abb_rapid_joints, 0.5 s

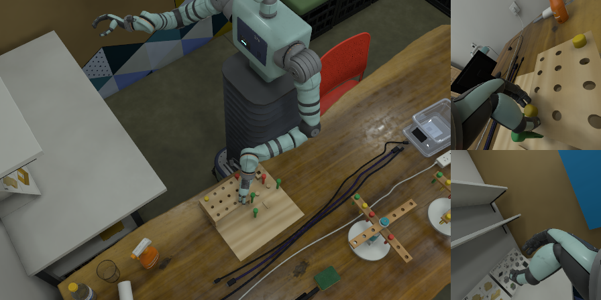R joints 24 44 0 120 134 99 -88, 525 -428 579, 97 -4 -23, -1 -99 15, 42, tips 13 12 104, 18 67 105, 3 67 105. L joints -3 21 -12 96 10 -81 87, 377 347 97, 0 0 -100, -72 -70 0, 30, tips 13 -18 104, 18 -60 105, 3 -61 105. Torso joints 427. Base. Camera 849 931 1809, -28 -41 -87, -80 60 -3
T_ROB_R: MoveAbsJ [23.8,44.0,-0.2,120.3,134.4,98.6,-87.7], vmax, fine, tool0;
T_ROB_R: g_MoveTo 42.1;
T_ROB_R: Set_thumb [12.8,12.1,104.3];
T_ROB_R: Set_index [17.5,66.5,105.1];
T_ROB_R: Set_middle [3.5,67.2,104.8];
T_ROB_L: MoveAbsJ [-3.5,20.7,-12.4,95.7,10.1,-81.4,87.1], vmax, fine, tool0;
T_ROB_L: g_MoveTo 29.9;
T_ROB_L: Set_thumb [12.8,-18.2,104.1];
T_ROB_L: Set_index [18.1,-60.4,105.0];
T_ROB_L: Set_middle [3.3,-61.1,105.5];
Set_torso [426.7];
Set_base [0.0,0.0,0.0];

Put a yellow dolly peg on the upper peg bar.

T_ROB_R: g_MoveTo 42.4;
T_ROB_R: Set_index [17.5,66.3,105.0];
T_ROB_R: Set_middle [3.4,67.0,104.7];
T_ROB_L: MoveAbsJ [-3.6,20.8,-12.4,96.0,10.2,-81.5,87.0], vmax, fine, tool0;
T_ROB_L: g_MoveTo 14.3;
T_ROB_L: Set_thumb [12.8,-28.2,105.1];
T_ROB_L: Set_index [18.1,-50.4,106.0];
T_ROB_L: Set_middle [3.3,-50.1,105.5];
Set_base [0.0,0.1,0.0];
